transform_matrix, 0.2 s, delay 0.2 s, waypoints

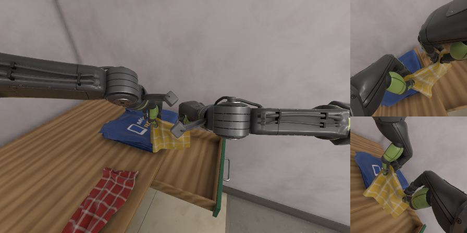R 472 -26 994, 34 17 -92, 86 34 38, 0, tips 15 36 125, 21 50 126, 7 51 126, -13 47 122, -27 49 109. L 489 66 994, 9 -2 -100, -96 26 -9, 0, tips 16 -35 123, 21 -48 125, 3 -46 124, -12 -47 122, -28 -49 110. Base. Head 0 36. Camera 113 0 1295, 81 0 -59, 0 -100 0
right matrix: -0.379 0.860 0.340 0.472 0.925 0.339 0.175 -0.026 0.035 0.381 -0.924 0.994; gripper: 0.000; thumb: 0.015 0.036 0.125; index: 0.021 0.050 0.126; middle: 0.007 0.051 0.126; ring: -0.013 0.047 0.122; little: -0.027 0.049 0.109
left matrix: -0.261 -0.962 0.087 0.489 -0.965 0.260 -0.018 0.066 -0.006 -0.089 -0.996 0.994; gripper: 0.000; thumb: 0.016 -0.035 0.123; index: 0.021 -0.048 0.125; middle: 0.003 -0.046 0.124; ring: -0.012 -0.047 0.122; little: -0.028 -0.049 0.110
base: 0.000 0.000 0.000
head: 0.000 0.628

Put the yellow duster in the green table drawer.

right matrix: -0.367 0.866 0.341 0.471 0.929 0.325 0.175 -0.027 0.041 0.381 -0.924 0.994; thumb: 0.021 0.078 0.101; index: 0.018 0.025 0.113; middle: 0.005 0.040 0.119; ring: -0.013 0.048 0.122; little: -0.028 0.049 0.109
left matrix: -0.260 -0.961 0.091 0.488 -0.966 0.259 -0.016 0.065 -0.009 -0.092 -0.996 0.995; thumb: 0.020 -0.072 0.103; index: 0.018 -0.025 0.113; middle: 0.006 -0.036 0.119
base: 0.033 -0.027 -0.133
head: 0.000 0.630
